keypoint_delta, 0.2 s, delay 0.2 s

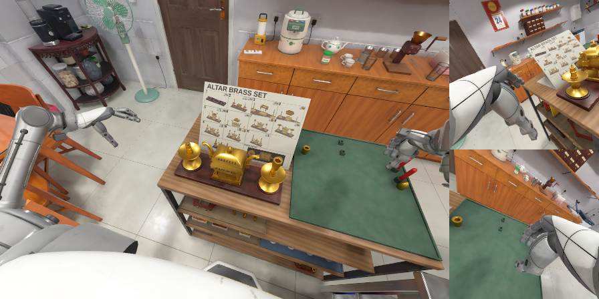R 524 452 331, -1 100 0, 57 1 82, 42, tips 14 22 134, 26 80 135, 7 80 135, -11 43 71. L -374 475 475, 44 89 13, -55 38 -75, 104, tips 9 10 133, 25 -112 135, 6 -113 135, -11 -113 131. Base. Camera 653, 0 77 63, 100 0 0

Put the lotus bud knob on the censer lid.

R570504498485500510518499490t499500500i500500500m500500500r500500499 L500500500
